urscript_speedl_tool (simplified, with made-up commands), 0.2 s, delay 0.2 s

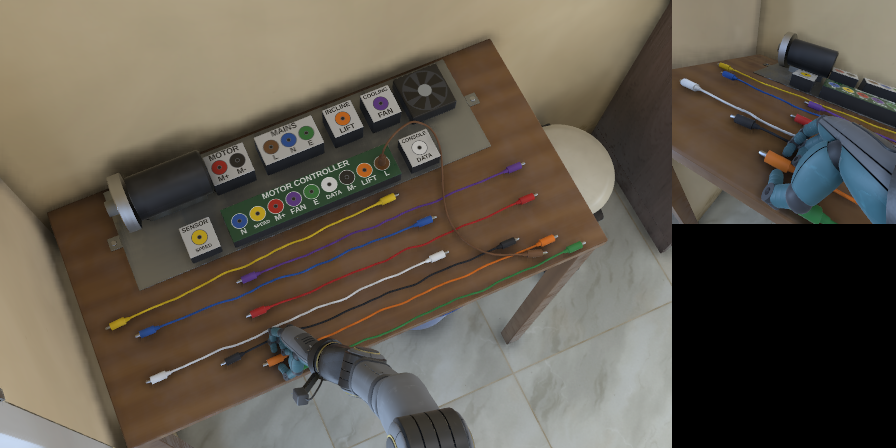R -113 1426 291, -45 87 -22, -43 0 90, 11, tips 15 23 91, 14 56 91, 5 37 63. Base. Camera 1424, -1 94 35, 100 1 0

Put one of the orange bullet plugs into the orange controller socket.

speedl(in_tool([0.000, 0.000, 0.000, 0.00, 0.00, 0.00]), a=5)
rq_move(243)
set_thumb([0.006, 0.020, 0.000])
set_index([0.005, -0.026, -0.002])
set_middle([0.000, 0.000, 0.000])
set_base([0.000, 0.000, 0.00])
